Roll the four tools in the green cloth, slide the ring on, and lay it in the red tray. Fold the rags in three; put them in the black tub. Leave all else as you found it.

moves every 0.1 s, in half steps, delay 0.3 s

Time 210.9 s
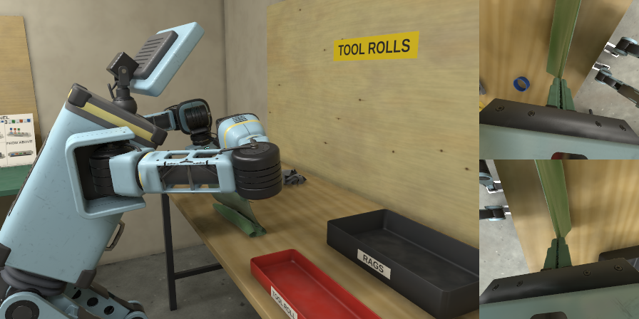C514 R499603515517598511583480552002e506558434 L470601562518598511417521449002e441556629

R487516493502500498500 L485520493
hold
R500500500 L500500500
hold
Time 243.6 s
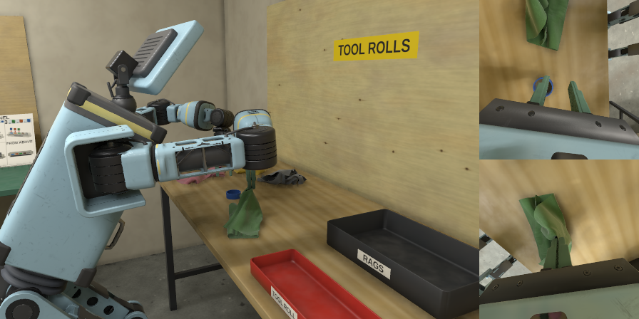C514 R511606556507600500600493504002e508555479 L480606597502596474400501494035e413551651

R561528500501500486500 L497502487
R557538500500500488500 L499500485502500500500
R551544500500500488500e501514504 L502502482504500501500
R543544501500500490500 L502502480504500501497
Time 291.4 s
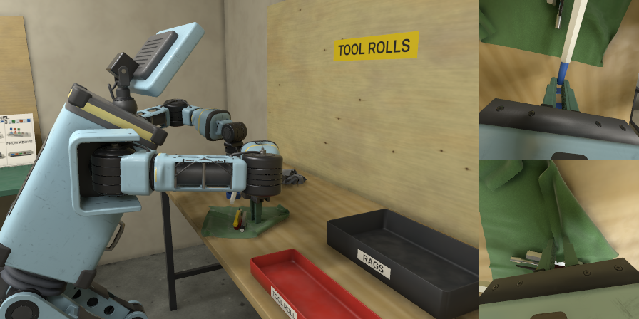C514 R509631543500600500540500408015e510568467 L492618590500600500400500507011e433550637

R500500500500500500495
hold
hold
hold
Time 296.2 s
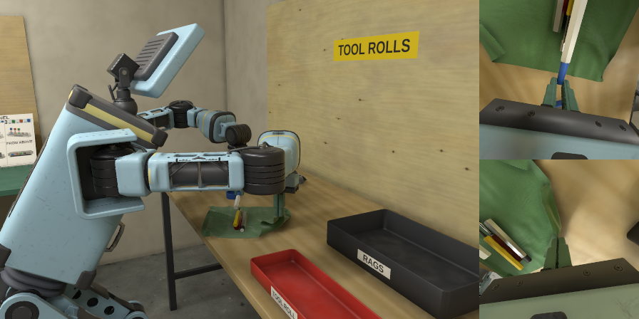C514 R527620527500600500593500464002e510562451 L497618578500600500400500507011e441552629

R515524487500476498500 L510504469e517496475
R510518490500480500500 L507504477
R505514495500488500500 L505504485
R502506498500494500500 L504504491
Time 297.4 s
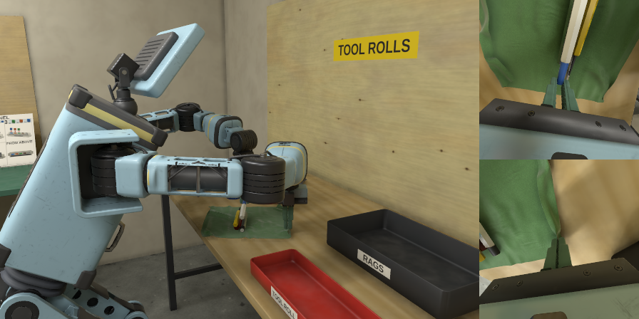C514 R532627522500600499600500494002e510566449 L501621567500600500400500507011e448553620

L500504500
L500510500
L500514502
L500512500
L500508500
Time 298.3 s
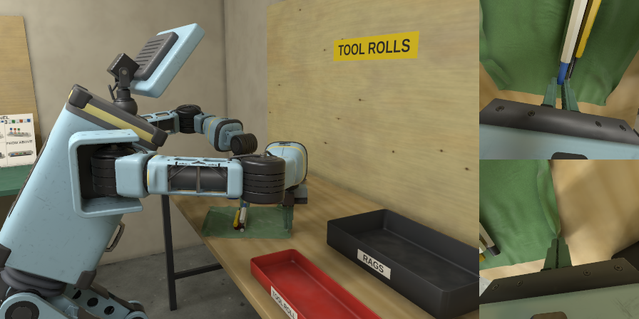C514 R532627522500600499600500494002e510566449 L501624567500600500400500507011e448555620

hold
L500502500
L500504500
hold
L500502500
L500502500
L500504500
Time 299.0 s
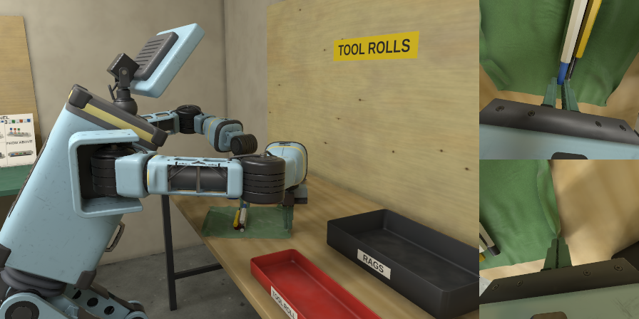C514 R532627522500600499600500494002e510566449 L501625567500600500400500507011e448555620

hold
L500502500
L500502500
L500504500
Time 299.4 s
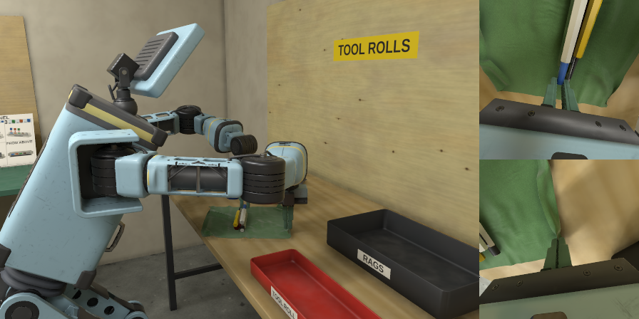C514 R532627522500600499600500494002e510566449 L501626567500600500400500507011e448556620

L500504500
hold
L500500500
hold
hold
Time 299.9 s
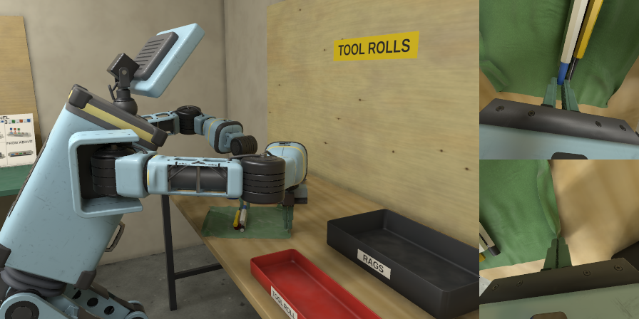C514 R532627522500600499600500494002e510566449 L501626567500600500400500507011e448556620

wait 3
L500500500500500500510
L500500500500500500503
L500500500500500500497
hold
hold
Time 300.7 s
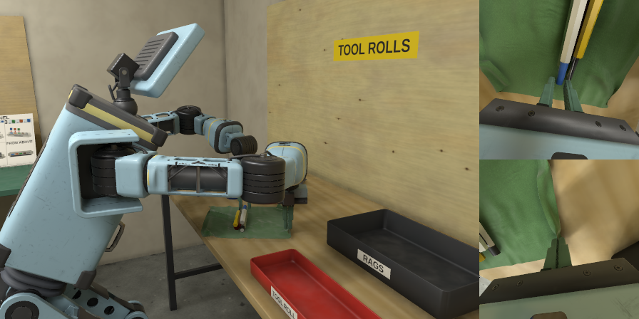C514 R532627522500600499600500494002e510566449 L501626567500600500400500507014e448556620

hold
L500498502
L499494504
L501488506500500500503
L501484506
L503480507
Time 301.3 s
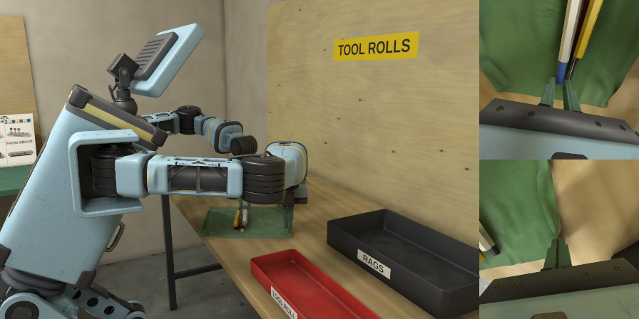C514 R532627522500600499600500494002e510566449 L501626567500600500400500507016e448556621

L507476506
L511476506500500500503
L513480507
L517484508500498500500
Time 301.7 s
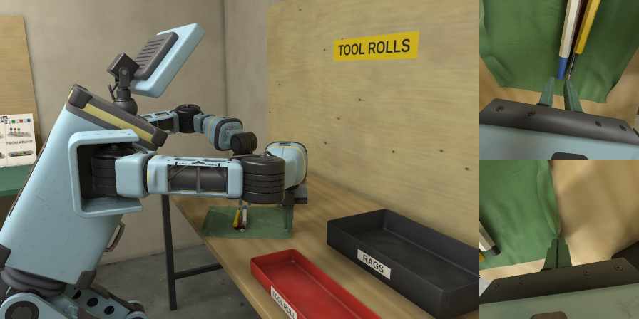C514 R532627522500600499600500494002e510566449 L501622568500600500400500507019e447554621

L523492507500494500500
L533498507500486500500
L542500505500480500500
L546498503500476500504
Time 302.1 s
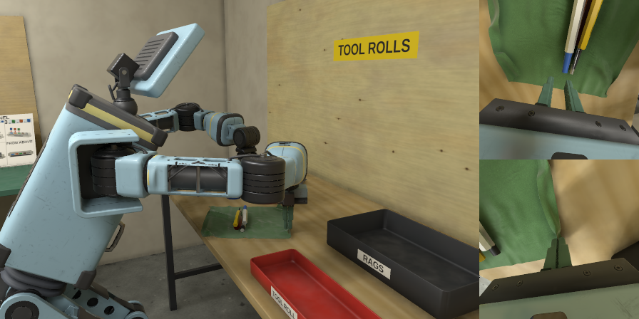C514 R532627522500600499600500494002e510566449 L504618570500600500400500506022e448553620

L546500503500472500500e522502464
L544500503500472500500e520500463
L543500501502474500500
L537502499502478500500
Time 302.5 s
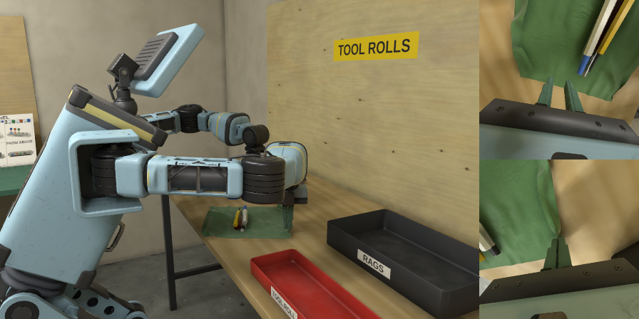C514 R532627522500600499600500494002e510566449 L513617571500600499400500490026e451554614

L531506500500480498500
L527508499500482498500
L527512497500482500500
L525516497500482500500
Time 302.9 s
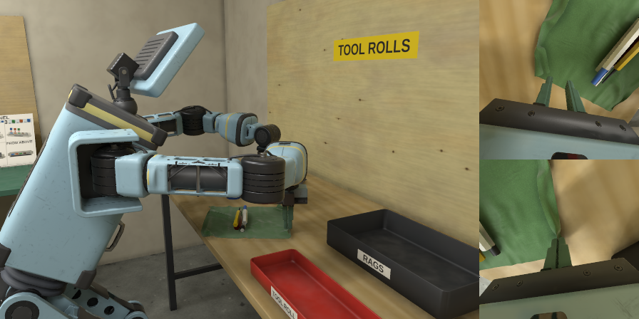C514 R532627522500600499600500494002e510566449 L522618571499600500404500472026e455556606

L521518498500484500500
L516514499500486500500
L513510499500488498500
L506506499
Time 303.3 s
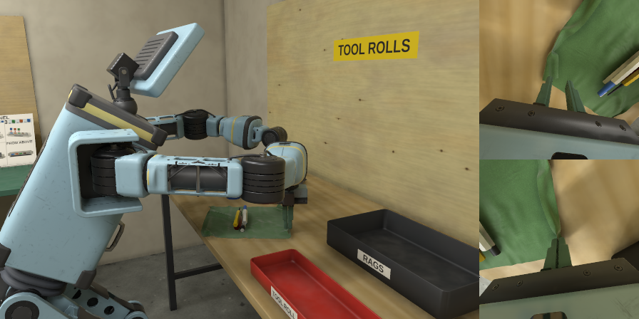C514 R532627522500600499600500494002e510566449 L527621570500600500409500459026e457559600

L502502500500498500500
hold
hold
L500504500500498500500
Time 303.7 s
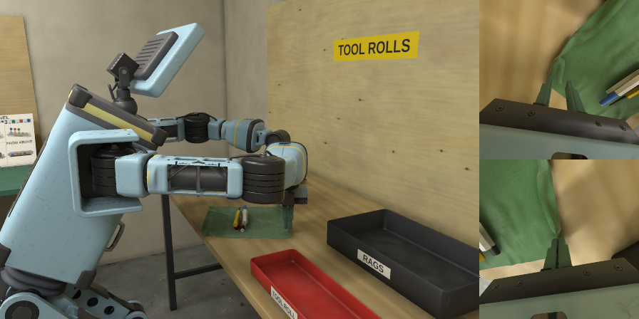C514 R532627522500600499600500494002e510566449 L530622570500600500412500453026e458560598

L500510500500496500500
L500516500500496500500
L502518500
L502520502500498500500
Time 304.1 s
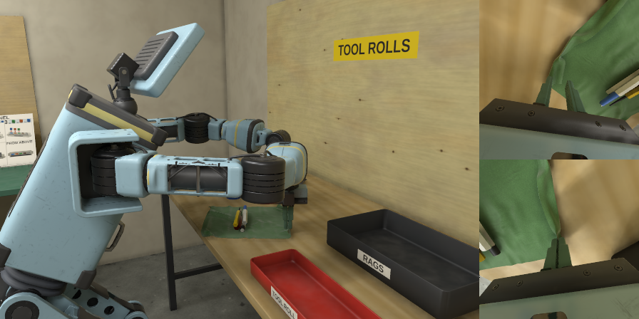C514 R532627522500600499600500494002e510566449 L530623570500600500412500452026e458561598

L500520502500498500500
L498518500
L500516500
L500510500
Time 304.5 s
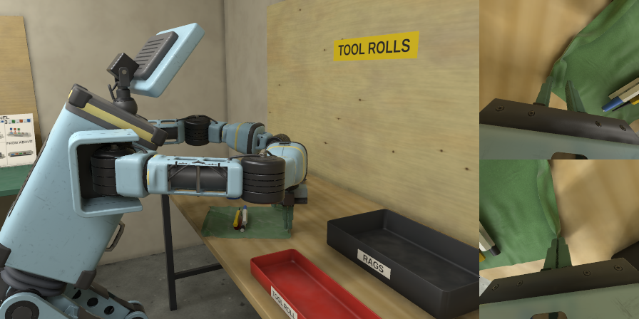C514 R532627522500600499600500494002e510566449 L530627571500600500413500450026e458564597

hold
hold
hold
hold
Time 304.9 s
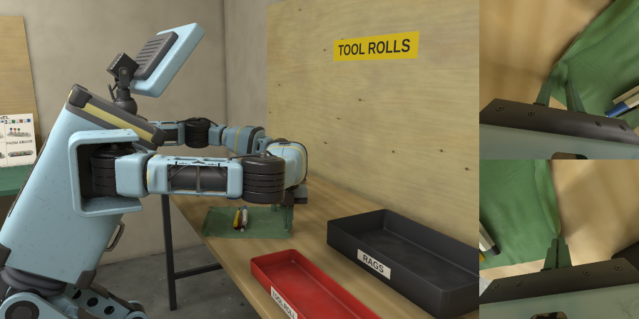C514 R532627522500600499600500494002e510566449 L530630571500600500413500450026e458565597

L500502500500500500492
hold
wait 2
L500502500500500500496
hold
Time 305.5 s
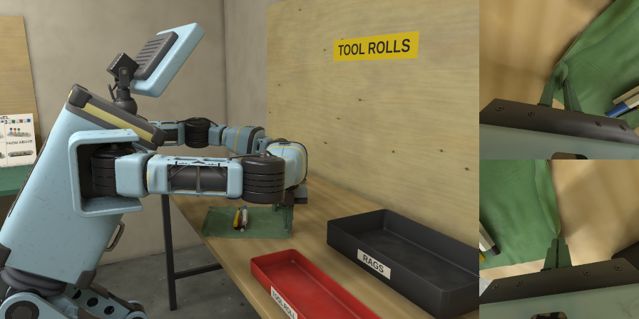C514 R532627522500600499600500494002e510566449 L530630571500600500413500450018e458565597

L500502500500500500495
hold
L502502500500500500497
hold
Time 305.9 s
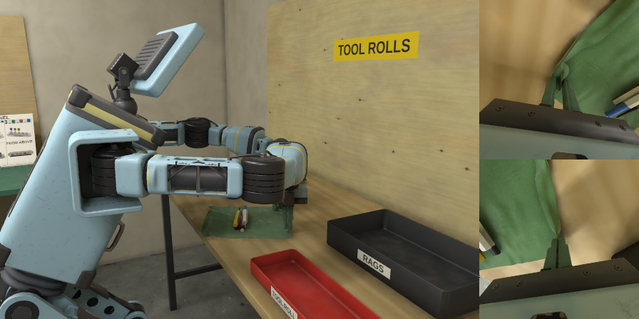C514 R532627522500600499600500494002e510566449 L530630571500600500413500450009e458565597

L500502500500500500505
L500502500500500500495
hold
L502502500
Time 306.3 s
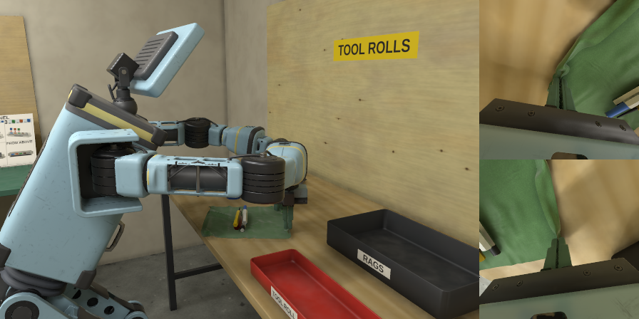C514 R532627522500600499600500494002e510566449 L530630571500600500413500450003e458565597

hold
hold
hold
hold
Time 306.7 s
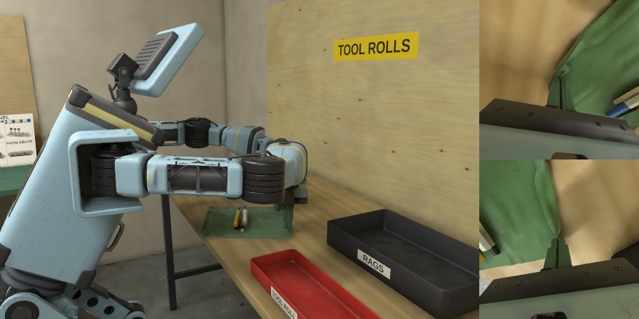C514 R532627522500600499600500494002e510566449 L530630571500600500413500450002e458565597

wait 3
L502498500500502500500
L502494500500506500500
L502488500500512500500
L504482501500514500500
L504480501500518498500
L504482499501522496500e502482502
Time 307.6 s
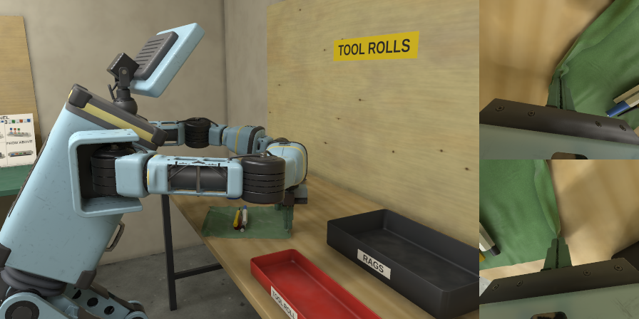C514 R532627522500600499600500494002e510566449 L530628571500600500411500454002e458564596

L506482501501526494500
L506482499501526494500
L506484499501526494500
L504490499501522494500
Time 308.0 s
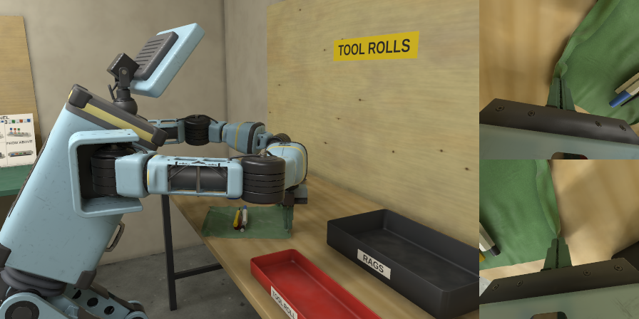C514 R532627522500600499600500494002e510566449 L531624571503600501404503471002e458561597

L502494500501514496500
hold
hold
hold
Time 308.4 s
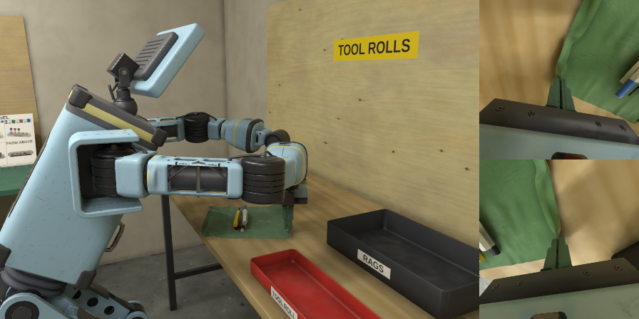C514 R532627522500600499600500494002e510566449 L532622571507600501402507484002e458560599

R498494500 L500496500500504498500
R496486501 L500490502501510496500
R492476500 L499482504501512496500
R490470500 L499478504501512496500
R488466500 L499474504501514496500
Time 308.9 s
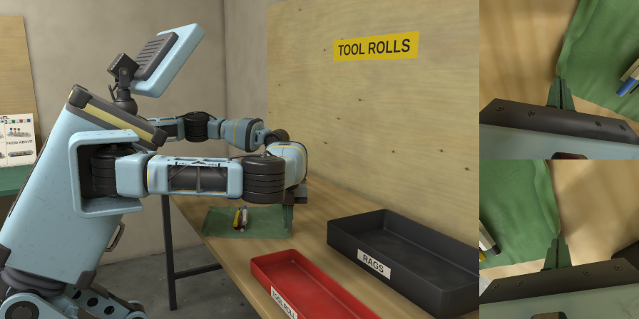C514 R532626522500600500600500494002e510565449 L532621571508600501401508488002e457559600

R486466499 L497472505500514498500
R484464501 L492470507500512500500
R480464500 L487468505500510502500
R473464501 L479468504500510502500e487474522
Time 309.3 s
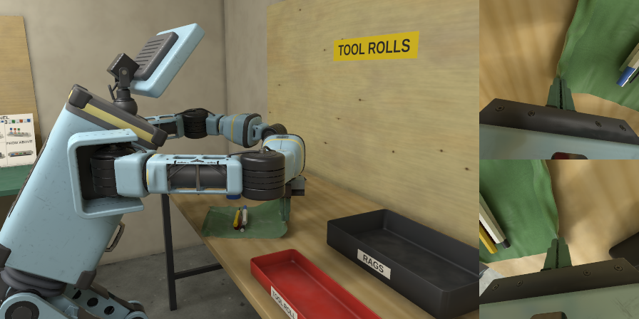C514 R529619522500600500600500494002e510562448 L532616572510599501401510497002e456556603

R471462500 L473468503499508504500
R467464501 L471468504499506504500
R465470501 L466470505499504506500
R463472502e498482498 L464472505501502506500
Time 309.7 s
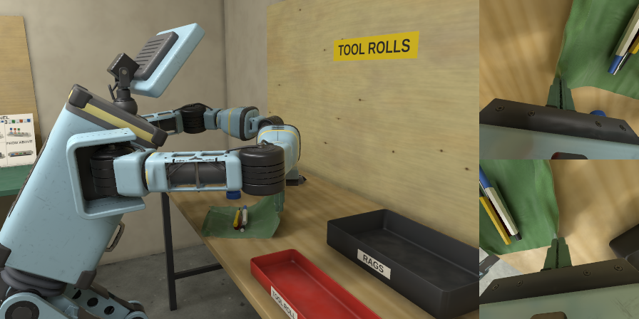C514 R524611523500600500600500494002e510559447 L528608573509600500401509504002e454551607

R458474504e498482498 L460476504501502506500
R454476503e499484504 L456478503500502508500
R453478502e499486504 L454478505500500508500
R451484502e499488504 L450484504501500506500
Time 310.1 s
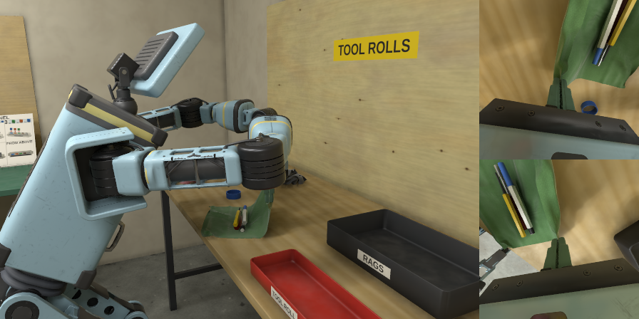C514 R516605523500600500600500493002e509555446 L520603574505600500400505507002e451547613

R452490504 L450488504501500504500
R452496504 L451496502
R453502502 L453502502500500502500e477492530
R453506502 L452506504e475488530
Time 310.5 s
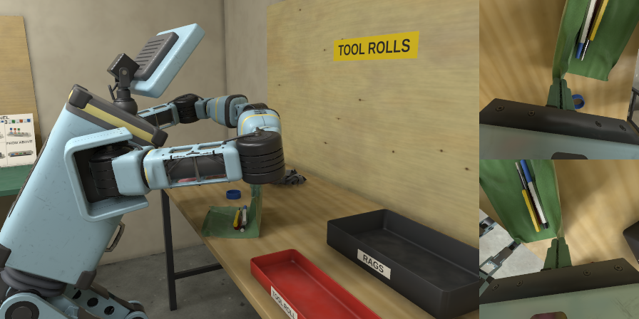C514 R506601524500600499600499494002e509553447 L509599575501600500400501507002e446544619

R451508502500500502500 L450508504
R453510502 L453508502
R458512504 L454510503
R461514502 L459516502
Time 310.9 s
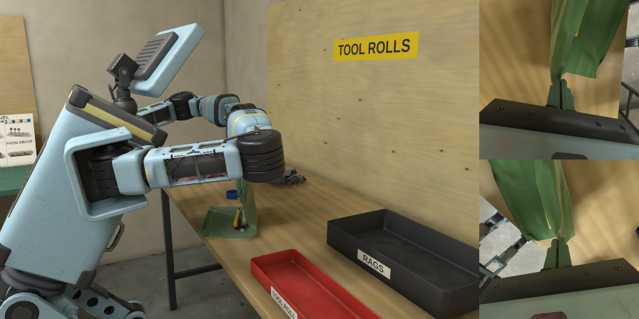C514 R495602524500600499600500494002e509552449 L499600575501600500400501507002e441542626

R463520502 L463520502
R465526503 L465526503
R467530503 L467530501
R471530500 L471532502
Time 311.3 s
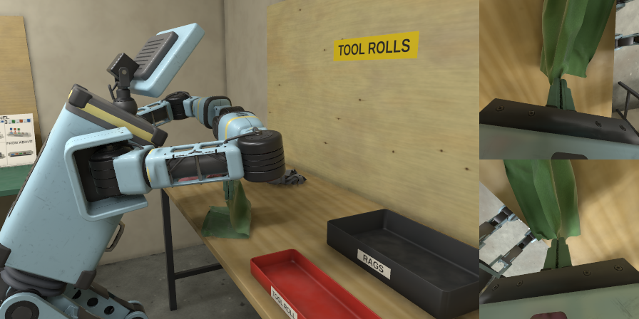C514 R486605525500600499600500494002e510554452 L490603576500600500400500507002e437543631

R477530501e502508509 L475532501
R481530502 L480530500e492508511
R484528501 L484528501e494506507
R486528499 L485528501e494510509
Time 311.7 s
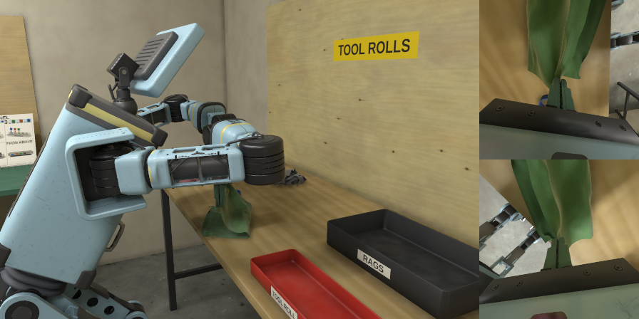C514 R480612525500600499600500493002e510557455 L483610576500600500400500507002e434547635

R490526500 L485528501e496514507
R494520501 L492522500e499512504
R494514501 L494516499e500506502
R496508501
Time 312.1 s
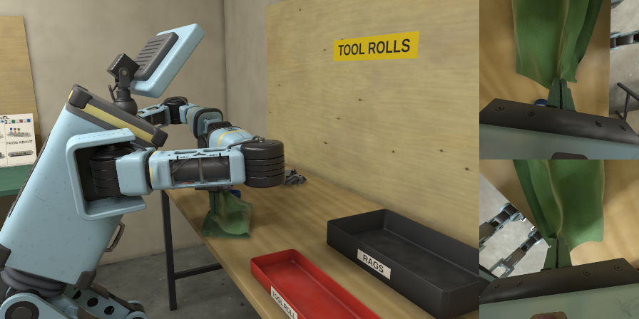C514 R477618526500600499600500494002e511559457 L480616576500600500400500507002e434549636

L500500500
R500500500
hold
hold
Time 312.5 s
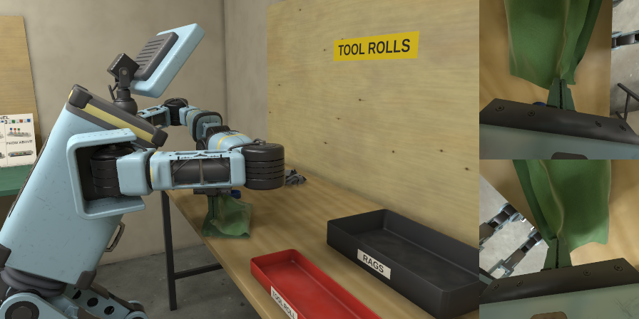C514 R476620526500600499600500494002e511561457 L479618576500600500400500507002e434549636

L498502502
R498502500 L496502501
R496504499 L494504501
R494506501 L492506500
R492506500 L489508502
R492506500 L487508501
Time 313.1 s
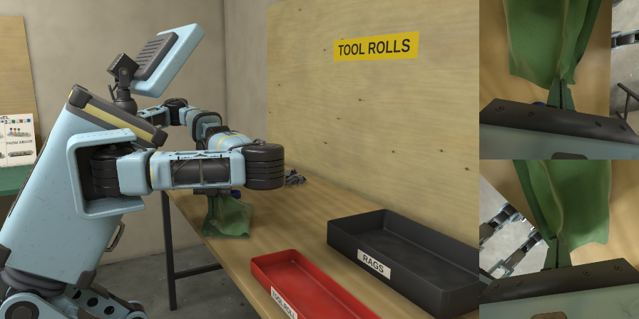C514 R476620526500600499600500493002e511561457 L478619577500600500400500507002e433550637

R494506501 L488508500
R494506499 L492508500
R496504499 L494506501
R498504500 L496502501
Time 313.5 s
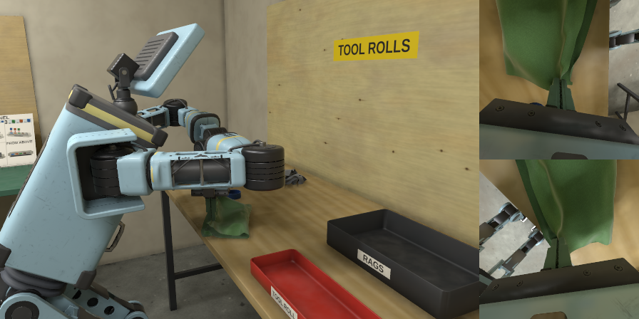C514 R474622526500600499600500494002e511562458 L476621577500600500400500507002e432551638

R498502500
hold
L500500500
hold
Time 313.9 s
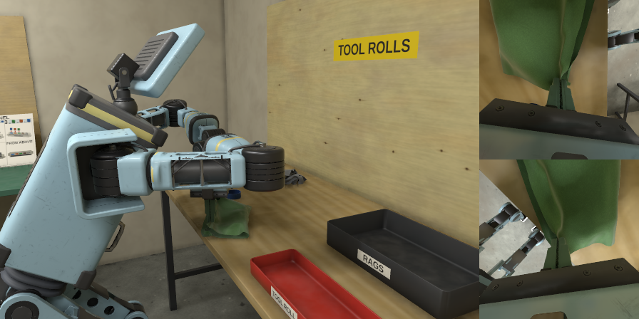C514 R474622526500600499600500494002e511562459 L475621577500600500400500507002e432551638

hold
R502504500 L500504500
R504508501 L502508498
R506512501 L506514499
R506516499 L509516498
R508514500 L511514498
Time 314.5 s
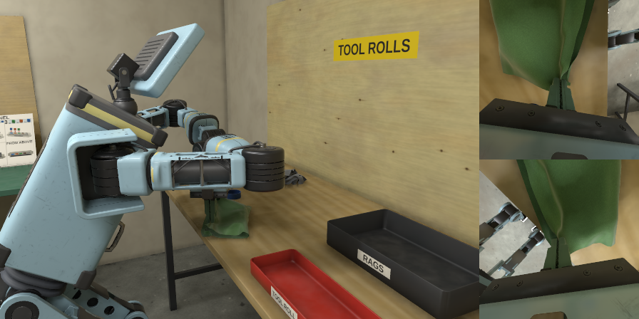C514 R474623526500600499600500494002e511563459 L475622577500600500400500507002e432551638

R510510500 L511510498
R512506500 L513506499
R513504499 L516504499
R516500499 L521500498
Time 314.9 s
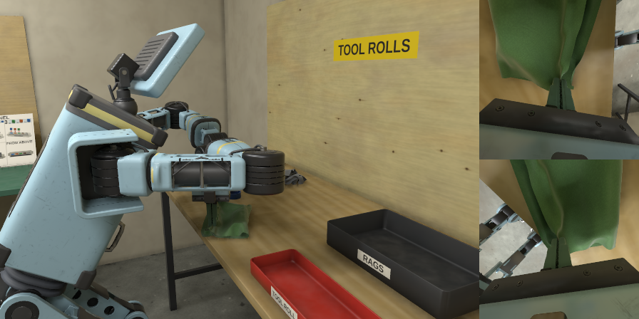C514 R476626526500600499600500493002e511564458 L477625577500600500400500507002e434553637

R518500500 L521500498
R519500498 L523500499
R519500498 L523500499
R518496500502500502500 L521496498
